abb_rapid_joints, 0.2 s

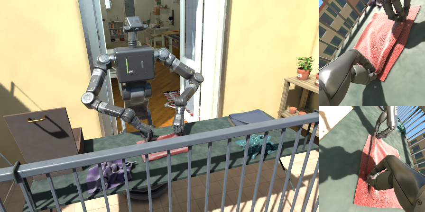R joints 46 27 -72 84 73 -49 -35, 428 -25 781, 0 0 -100, 19 98 -1, 2, tips 14 38 125, 17 53 126, 4 56 125, -12 46 120, -28 49 109. L joints 29 50 -59 104 36 -44 23, 422 191 781, 0 0 -100, -86 51 0, 0, tips 14 -38 125, 18 -53 126, 4 -52 126, -12 -47 122, -27 -49 109. Torso joints 358. Base. Camera 1715 -247 1623, -88 22 -42, 26 96 -4
T_ROB_R: MoveAbsJ [46.3,27.5,-72.1,83.6,72.8,-49.3,-35.1], vmax, fine, tool0;
T_ROB_R: g_MoveTo 1.6;
T_ROB_R: Set_thumb [14.3,37.7,125.0];
T_ROB_R: Set_index [17.1,52.9,126.1];
T_ROB_R: Set_middle [4.0,55.7,124.5];
T_ROB_R: Set_ring [-12.1,46.3,120.2];
T_ROB_R: Set_little [-28.1,49.2,109.3];
T_ROB_L: MoveAbsJ [28.8,49.6,-59.0,103.7,36.0,-44.5,23.2], vmax, fine, tool0;
T_ROB_L: g_MoveTo 0.0;
T_ROB_L: Set_thumb [14.2,-37.5,124.9];
T_ROB_L: Set_index [18.1,-53.0,126.1];
T_ROB_L: Set_middle [4.2,-51.9,125.8];
T_ROB_L: Set_ring [-12.5,-46.9,121.5];
T_ROB_L: Set_little [-27.3,-49.0,109.1];
Set_torso [357.8];
Set_base [0.0,0.0,0.0];

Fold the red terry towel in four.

T_ROB_R: g_MoveTo 0.0;
T_ROB_R: Set_thumb [17.8,64.0,114.3];
T_ROB_R: Set_index [19.9,36.3,119.2];
T_ROB_R: Set_middle [4.6,49.6,122.1];
T_ROB_R: Set_ring [-12.2,46.5,120.4];
T_ROB_R: Set_little [-28.0,49.2,109.3];
T_ROB_L: MoveAbsJ [28.7,49.6,-59.0,103.6,36.0,-44.5,23.2], vmax, fine, tool0;
T_ROB_L: Set_thumb [17.9,-63.2,114.2];
T_ROB_L: Set_index [19.3,-37.8,120.1];
T_ROB_L: Set_middle [4.7,-45.0,122.5];
T_ROB_L: Set_ring [-12.3,-47.3,121.3];
T_ROB_L: Set_little [-27.9,-49.5,109.5];
